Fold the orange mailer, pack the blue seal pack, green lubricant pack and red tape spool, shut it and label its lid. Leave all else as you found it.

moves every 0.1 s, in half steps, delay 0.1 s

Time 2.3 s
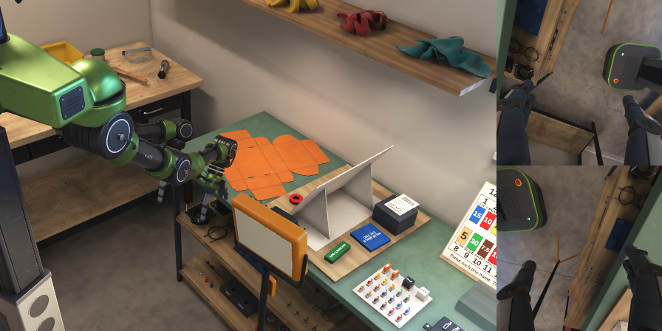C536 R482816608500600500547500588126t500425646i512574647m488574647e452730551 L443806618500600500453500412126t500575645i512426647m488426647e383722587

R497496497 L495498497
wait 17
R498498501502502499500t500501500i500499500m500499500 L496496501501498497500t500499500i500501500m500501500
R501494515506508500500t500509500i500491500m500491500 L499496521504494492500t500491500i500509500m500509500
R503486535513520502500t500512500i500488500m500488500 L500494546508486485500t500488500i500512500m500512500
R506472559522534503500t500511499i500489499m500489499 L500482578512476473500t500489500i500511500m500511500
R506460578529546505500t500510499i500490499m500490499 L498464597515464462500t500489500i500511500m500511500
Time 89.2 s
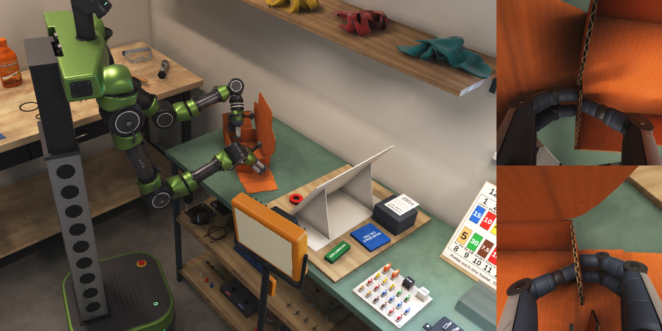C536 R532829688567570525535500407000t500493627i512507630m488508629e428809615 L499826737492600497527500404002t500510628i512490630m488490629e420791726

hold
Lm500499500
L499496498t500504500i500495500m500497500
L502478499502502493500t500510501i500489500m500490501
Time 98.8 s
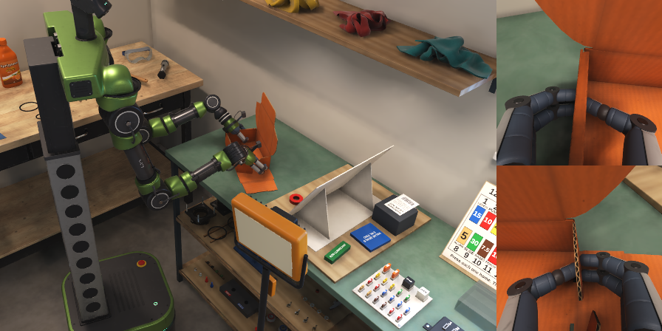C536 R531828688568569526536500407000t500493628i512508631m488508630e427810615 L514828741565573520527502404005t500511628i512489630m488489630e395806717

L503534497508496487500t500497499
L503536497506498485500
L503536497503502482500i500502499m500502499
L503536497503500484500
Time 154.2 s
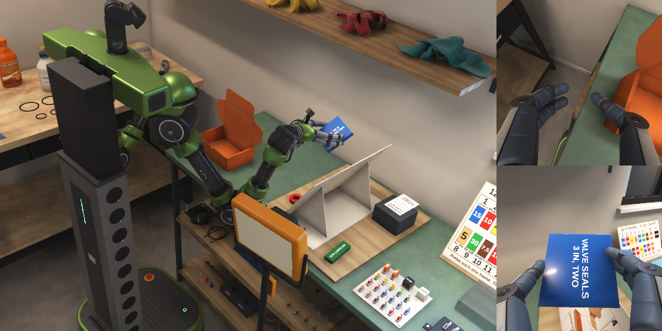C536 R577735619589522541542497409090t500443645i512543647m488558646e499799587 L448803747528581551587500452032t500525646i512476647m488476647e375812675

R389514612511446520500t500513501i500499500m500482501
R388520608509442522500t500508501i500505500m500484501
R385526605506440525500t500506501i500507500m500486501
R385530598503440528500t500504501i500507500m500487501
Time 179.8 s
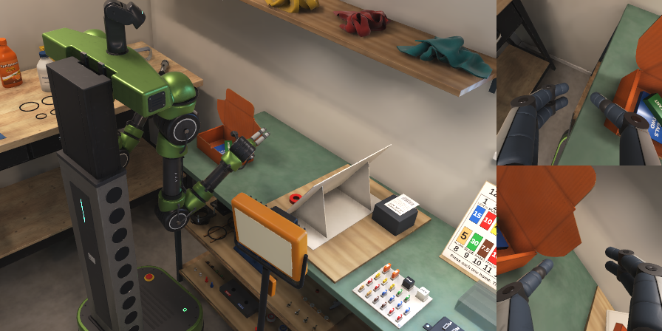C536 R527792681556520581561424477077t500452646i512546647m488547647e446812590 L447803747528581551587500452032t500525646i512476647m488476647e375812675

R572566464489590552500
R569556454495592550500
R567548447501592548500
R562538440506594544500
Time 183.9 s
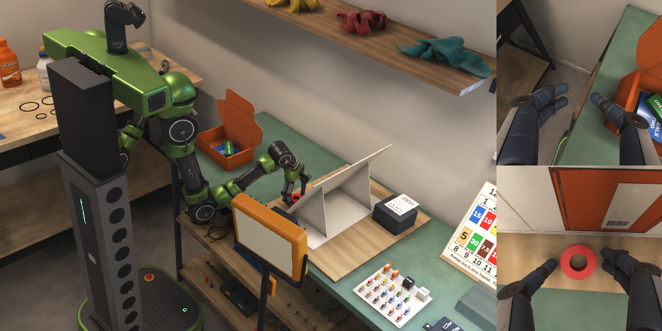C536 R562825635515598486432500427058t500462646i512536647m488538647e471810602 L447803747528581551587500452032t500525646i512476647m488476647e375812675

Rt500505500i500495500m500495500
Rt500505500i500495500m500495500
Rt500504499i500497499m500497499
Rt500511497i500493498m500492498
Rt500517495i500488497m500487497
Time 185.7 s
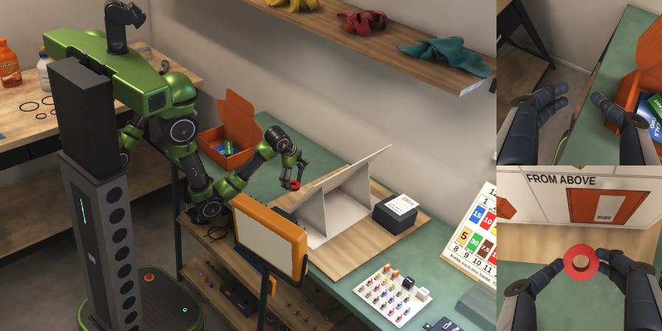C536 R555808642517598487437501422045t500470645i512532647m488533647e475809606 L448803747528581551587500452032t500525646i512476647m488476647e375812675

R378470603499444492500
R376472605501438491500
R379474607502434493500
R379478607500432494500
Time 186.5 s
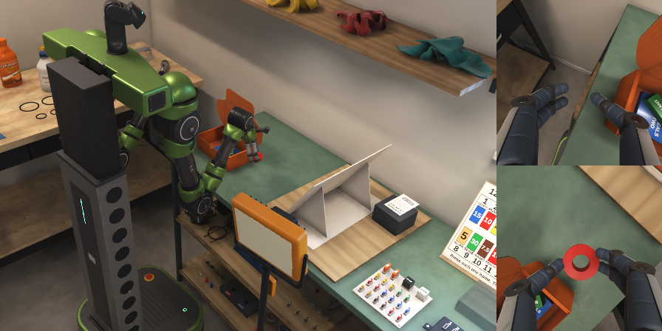C536 R517801677530595503503503400045t500470645i512532647m488533647e464810610 L447803747528581551588500452032t500525646i512476647m488476647e375812675

R383496614498432501500
R386504615497436503500
R386510615495440504500
R388520616494446508500
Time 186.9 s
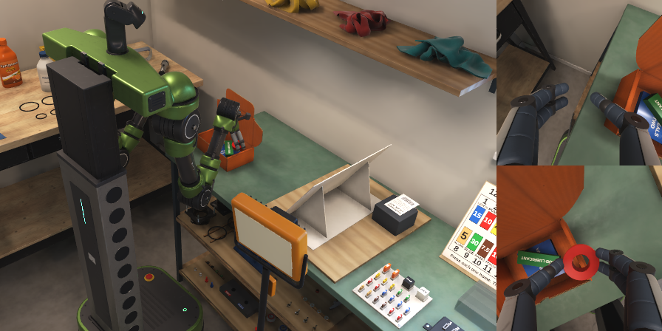C536 R498801695527596511539500408045t500470645i512532647m488533647e464809618 L447803747528581551588500452032t500525646i512476647m488476647e375812675

R394526614493450511500
R410530599494462513500
R431528579495472512500
R457520548499484509500
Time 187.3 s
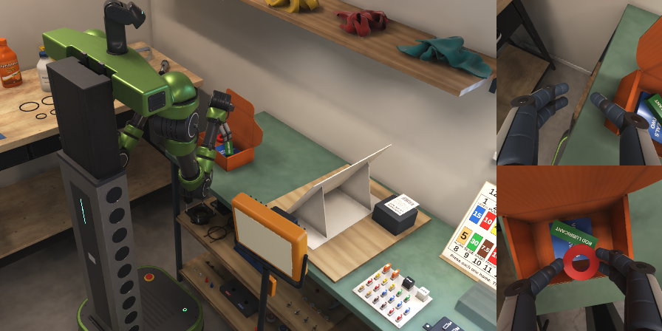C536 R483805712519597512559499419045t500470645i512532647m488533647e463806628 L447803748528581551588500452032t500525646i512476647m488476647e375812675

hold
hold
hold
hold
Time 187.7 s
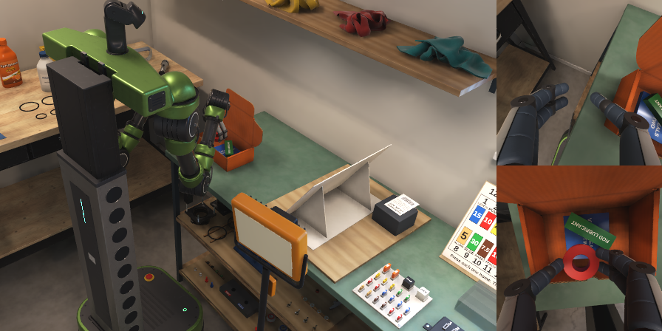C536 R480807715517598513562500421045t500470645i512532647m488533647e462805629 L447803747528581551587500452032t500525646i512476647m488476647e375812675

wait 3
R501500497
hold
hold
R502524499
R503550501
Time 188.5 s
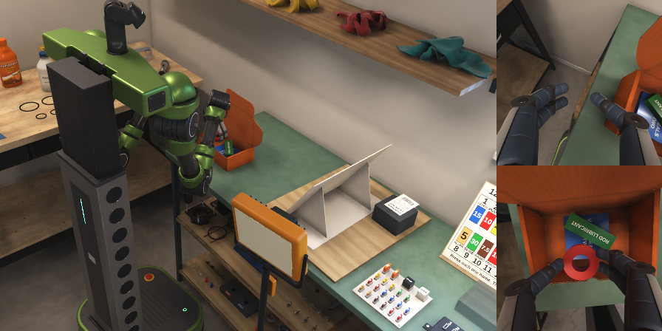C536 R480807715517598513562500421045t500470645i512532647m488533647e462806629 L447803748528581551587500452032t500525646i512476647m488476647e375812675

R504572501
R502576499
R501568497
R499554498500500500500t500511498i500489498m500489498
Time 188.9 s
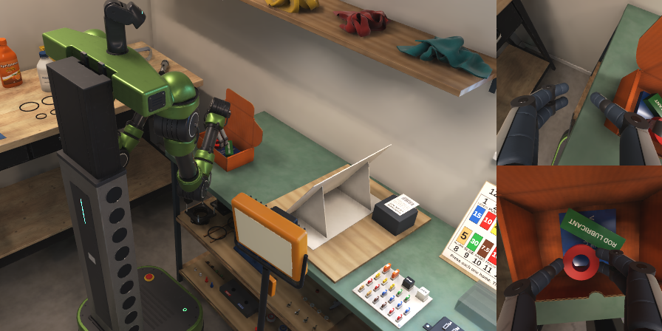C536 R481819716516598513562500421045t500470645i512532647m488533647e461808623 L447803748528581551587500452032t500525646i512476647m488476647e375812675

R499534496t500504499i500496499m500496499
Rt500499500i500501501m500501500
Rt500499499i500503501m500503500
Rt500498500i500505502m500504500
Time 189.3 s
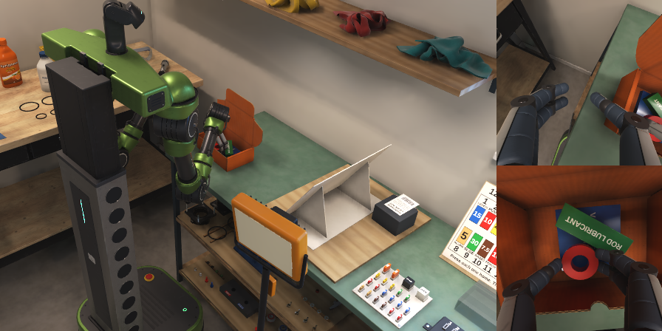C536 R481822716518597513562499421048t500467645i512531644m488534646e460808622 L447803747528581551587500452032t500525646i512476647m488476647e375812675

Rt500498500i500507502m500505500
Rt500491500i500513503m500507500
Rt500490500i500515503m500505500
Rt500494500i500516504
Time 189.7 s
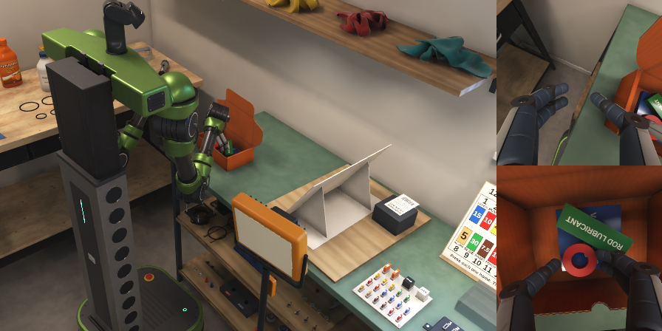C536 R481822716518597513562499421060t500459645i512533644m488540646e460808622 L447803747528581551587500452032t500525646i512476647m488476647e375812675

Ri500517504
R500508494i500518504
R502486493t500501500i500519503
R503460495i500519502
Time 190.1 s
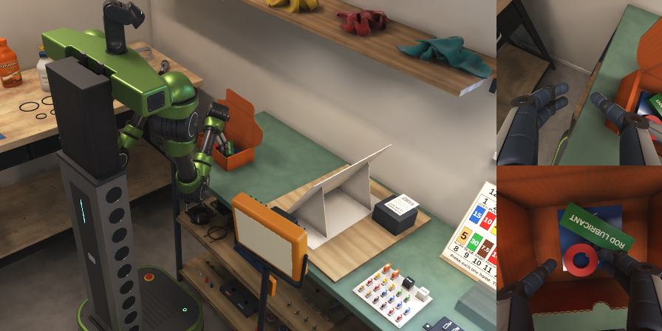C536 R480821716518598513562499422066t500457645i512541647m488541646e460808622 L447803748528581551588500452032t500525646i512476647m488476647e375812675

R503432497i500511501
R504414494503498501500t500504500i500499499m500496500
R527424474510486491500t500512500i500492499m500488500
R554438451516472478500t500512500i500491499m500488500
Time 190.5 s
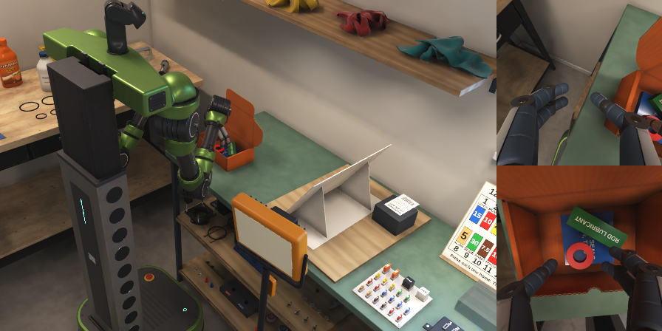C536 R482810715518597515563500423063t500462645i512549647m488537646e462806626 L447803748528581551587500452032t500525646i512476647m488476647e375812675

R573450432522460470500t500512500i500489500m500488500
R580458423524456463500t500505500i500488500m500495500
R578466418525458460500t500505500i500488500m500495500
R573474413528462455500i500488500
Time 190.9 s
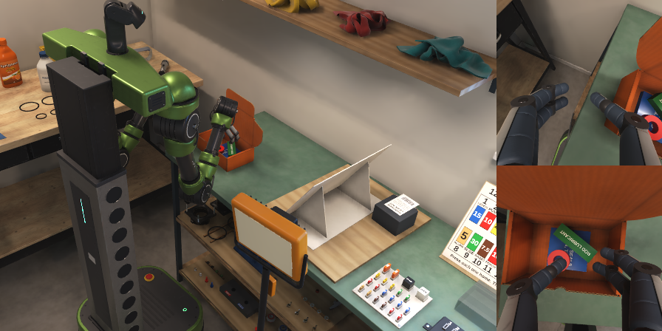C536 R495803704530590533579496439040t500473645i512535647m488526646e463809617 L447803747528581551587500452032t500525646i512476647m488476647e375812675

R570482406531468454500t500500501i500492500m500500501
R568488400534472455500t500505499i500498499m500496499
R560494407532480462500t500501500i500497500m500499500
R549496423528486470500t500504499i500497499m500497499
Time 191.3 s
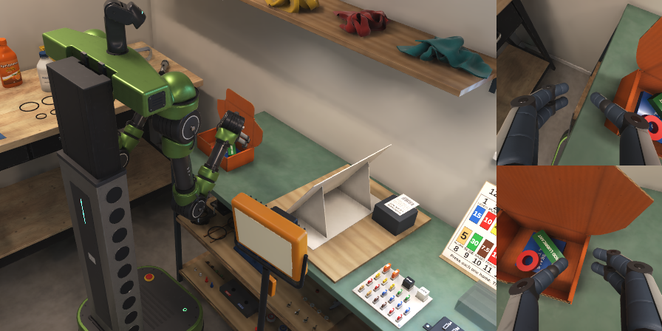C536 R507800689542573554586486451032t500477645i512528646m488523646e456812600 L447803747528581551587500452032t500525646i512476647m488476647e375812675

R531498452t500507498i500492499m500494499
R515498476510498491500t500498500i500497500m500501500
Rt500496501
Rm500503501
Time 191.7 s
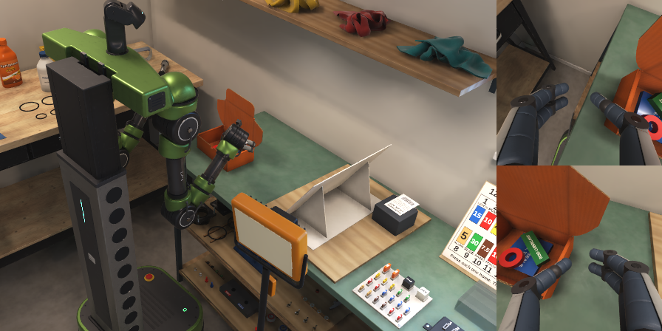C536 R511800684546565561587483453029t500477645i512524646m488523646e451812594 L447803747528581551587500452032t500525646i512476647m488476647e375812675

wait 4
R497500499
hold
hold
R497496499 L497496499
R497488499e501490502 L497488499e500490500
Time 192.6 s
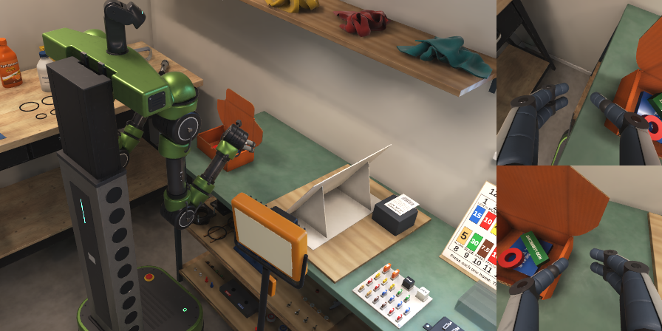C536 R511800684546565561586483452031t500475645i512524646m488524647e451812593 L447803747528581551587500452032t500525646i512476647m488476647e375812675

R497476499e501478502 L497476499e500478500
R499462498e500462500 L499464498e500462500
R499450498e501452502 L499452498e500452500
R499438498e504446505 L499440498e504446505
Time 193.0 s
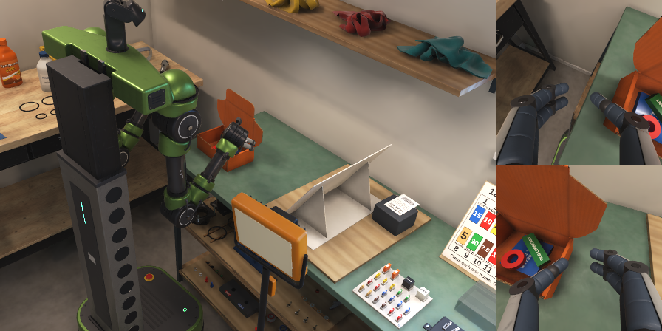C536 R511796684546565561586483452031t500475645i512524646m488524647e451808594 L447799748528581551587500452032t500525646i512476647m488476647e375808675

R497434499e506444506 L499434498e506444506
R497434499e506444506 L499432498e506444506
R497438499e503444503 L497438499e504444505
R499444498e501444502 L497444499e500444500
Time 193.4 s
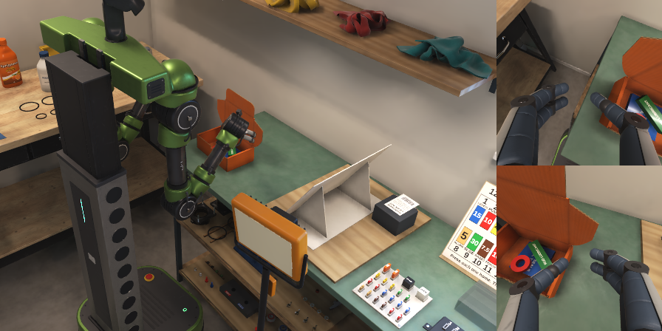C536 R510785684546565561586483452031t500475645i512524646m488524647e452799594 L447789747528581551587500452032t500525646i512476647m488476647e376799676

R499446498e500444500 L497444499e500444500
R499444498e500444500 L499444498e500444500
R497442499e501444502 L499442498e501444502
R497444499e500444500 L499444498e500444500
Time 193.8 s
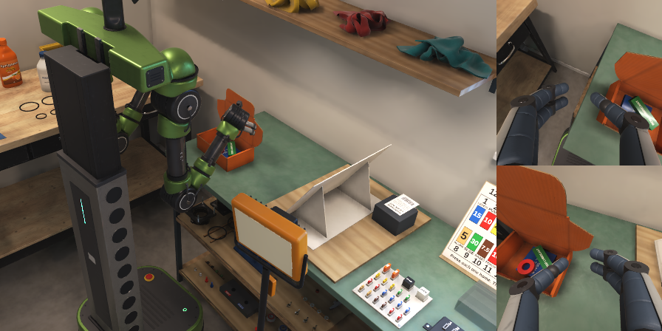C536 R511776684546565561586483452031t500475645i512524646m488524647e452790594 L447780747528581551587500452032t500525646i512476647m488476647e376790676

R497444499e500444500 L497444499e500444500
R499444498e500444500 L497444499e500444500
R499444498e500444500 L497444499e500444500
R499442498e503444501 L499442498e501444502
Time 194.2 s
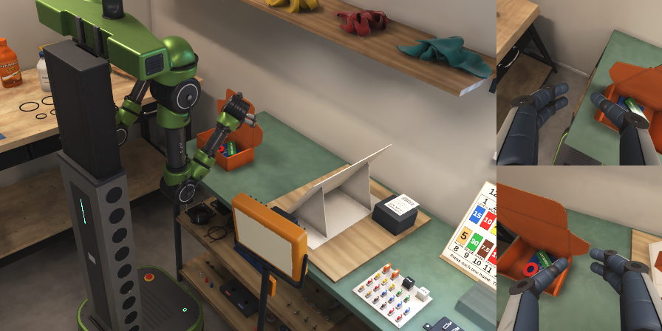C536 R510767684546565561586483452031t500475645i512524646m488524647e452781594 L447771747528581551587500452032t500525646i512476647m488476647e376780676

R499444498e500444500 L499444498e500444500
R499444498e501444502 L499442498e500444500
R497444499e500444500 L499444498e500444500
R497444499e500444500 L497444499e500444500
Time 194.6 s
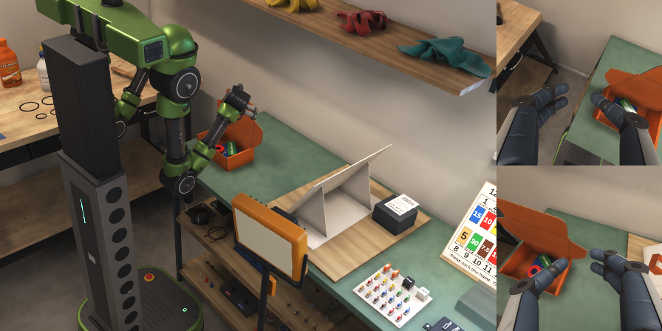C536 R511758684546565561586483452031t500475645i512524646m488524647e452771594 L447762747528581551587500452032t500525646i512476647m488476647e376771676

R497448499e497444497 L497448499e497444497
R499458498e494446494 L497458499e493446492
R499470498e494460494 L499470498e494460494
hold
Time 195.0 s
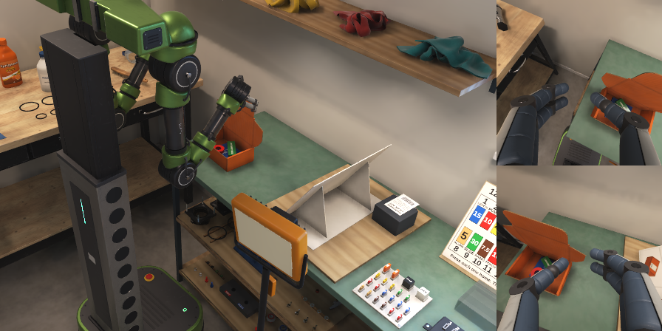C536 R511750684546565561586483453031t500475645i512524646m488524647e451763594 L447754748528581551588500452032t500525646i512476647m488476647e375763675

hold
hold
R520538504501480489500 L511514507510520499500
R542578507501460477500 L521532514520542496500
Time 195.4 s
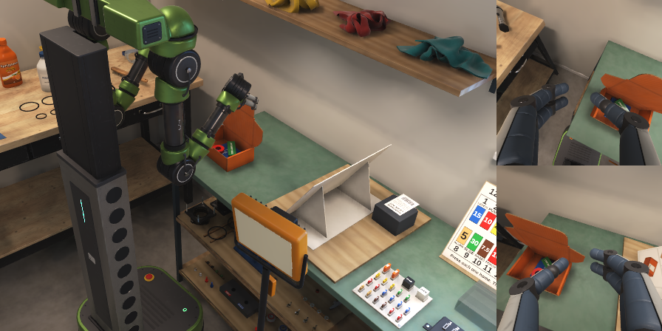C536 R511749684546565561586483453031t500475645i512524646m488524647e451762593 L448753748528581551587500451032t500525646i512476647m488476647e375762675

R563612511500444468500 L530546520526560496500
R569620511501440464500 L535550522529566493500
R569622513501438464500 L537550524529568493500
R568620514502440466500 L538552526529568493500
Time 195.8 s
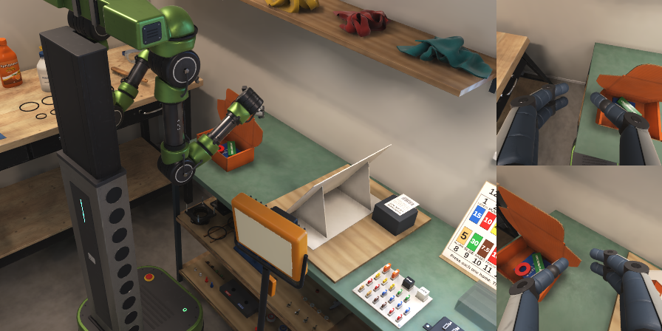C536 R520766686537558573592468479031t500475645i512524646m488524647e453762595 L453760751546573550568507427032t500525646i512476647m488476647e375762674

R559602512501448470500 L538552526530568495500
R547580508501460477500 L537550524532566494500
R527546504501474485500 L537550524532566494500
R511522501 L535550524530566495500
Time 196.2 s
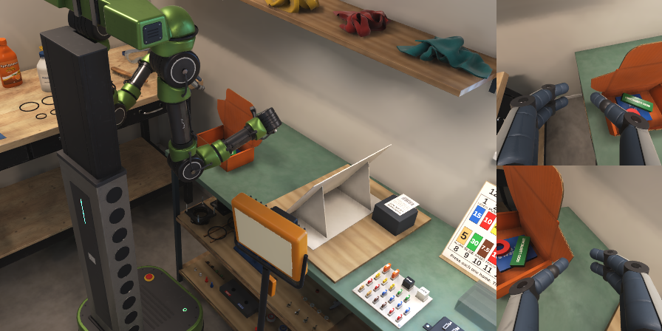C536 R530783689523552582588454505031t500475645i512524646m488524647e460761600 L460768755566563540537519409032t500525646i512476647m488476647e377761679

L536550526530568495500
R497500499499500498500 L536550526530568495500
L538550527530568495500
L538548526530566495500
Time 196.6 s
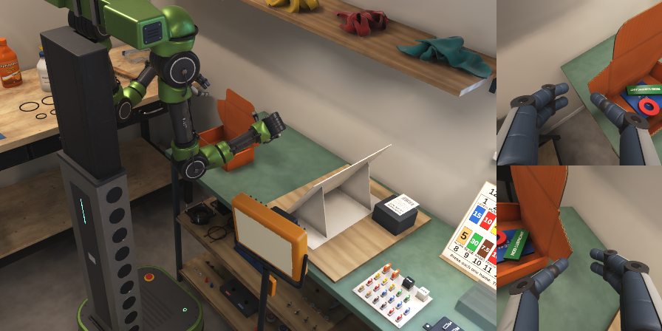C536 R530784689521551583587451508031t500475645i512524646m488524647e461761600 L466777759580555522502535406032t500525646i512476647m488476647e383760690

L535540522526556496500
L526532515520544496500
R499498498 L515518508512528498500
hold
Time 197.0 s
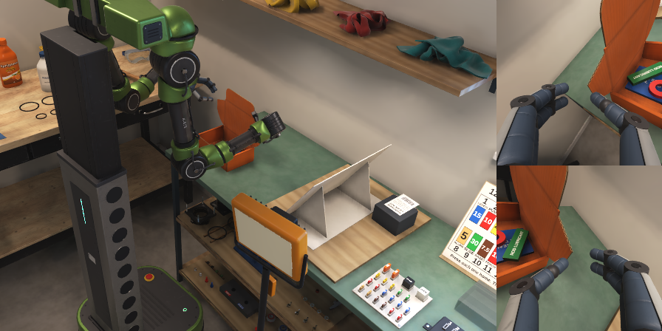C536 R531785689522551583587451507031t500475645i512524646m488524647e461761600 L472784763586551504476547415032t500525646i512476647m488476647e388756700

hold
hold
hold
hold
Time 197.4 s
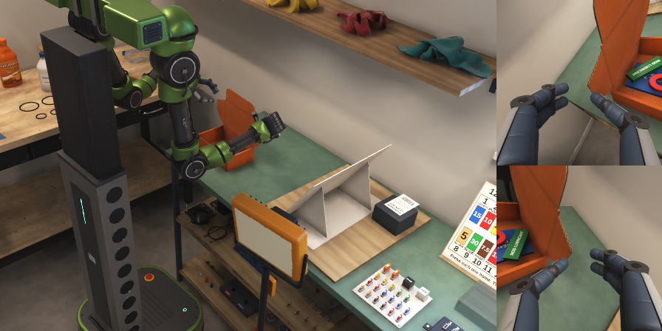C536 R531785689522551583587451507031t500475645i512524646m488524647e461761600 L473784763586551501472549417032t500525646i512476647m488476647e389756701

hold
hold
L499500498
hold
hold
L499498498
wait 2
R483510518500502500500t500501500i500499500m500499500 L514510479t500499500i500501500m500501500
R467522536500504500500t500504500i500497500m500496500 L529520459t500496500i500504500m500504500
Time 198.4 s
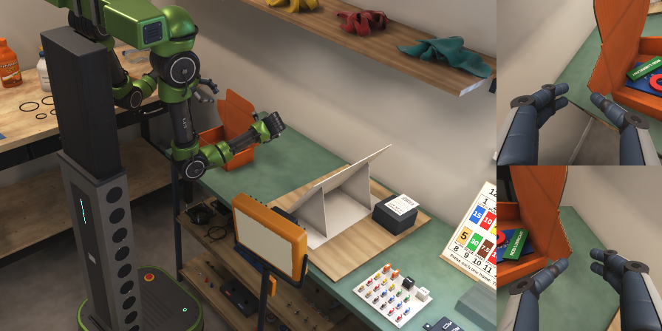C536 R530785690522551583587451507031t500475645i512524646m488524647e460761600 L473785762586551502473549417032t500525646i512476647m488476647e389756701

R460528545498502501500t500503499i500499500m500498499 L538528448500502500500t500496498i500503499m500503499
R465526541t500506498i500496499m500495498 L533524453499504503500t500496500i500503500m500503500
R477516526t500504500i500496500m500495500 L521516468t500495500i500505500m500505500
R488508514501498502500m500497501
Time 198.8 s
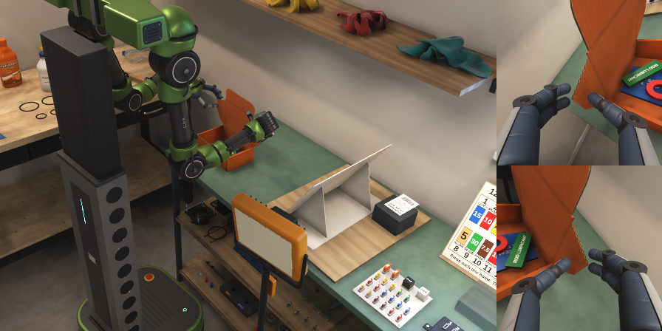C536 R525789696523552582587451507021t500481644i512520646m488519646e459762600 L479789755585552500471548417022t500520645i512480647m488481646e389757697

Rt500502501i500497501m500497501 L504502492500500500500t500495500i500505500m500505500
Rt500504500i500496500m500496500 Lt500495500i500505500m500505500
R497498499500500500500t500504500i500496500m500495500 L499498498t500495500i500505500m500505500
Rt500504500i500495500m500495500 Lt500495500i500505500m500505500
